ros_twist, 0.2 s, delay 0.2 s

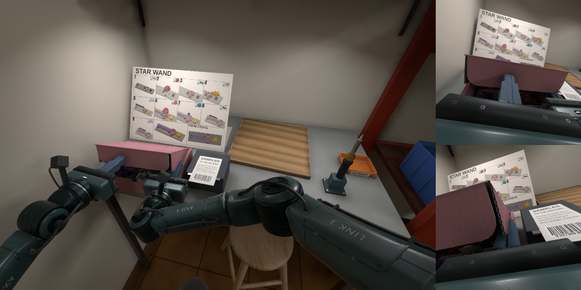R 571 68 899, 96 -28 -4, -29 -96 -2, 2. L 552 224 949, 91 -39 -13, -40 -92 -1, 0. Base. Head -6 38. Camera 115 -9 1327, 78 -8 -62, -11 -99 0

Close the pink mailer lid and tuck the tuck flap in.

right_twist: {linear: {x: 0.000, y: 0.000, z: 0.000}, angular: {x: 0.00, y: 0.00, z: 0.00}}
right_gripper: {position: 0.000}
left_twist: {linear: {x: -0.038, y: 0.008, z: 0.074}, angular: {x: 0.21, y: 0.52, z: -0.01}}
left_gripper: {position: 0.000}
cmd_vel: {linear: {x: 0.000, y: 0.000}, angular: {z: 0.00}}
head: {pan: 0.00, tilt: 0.00}
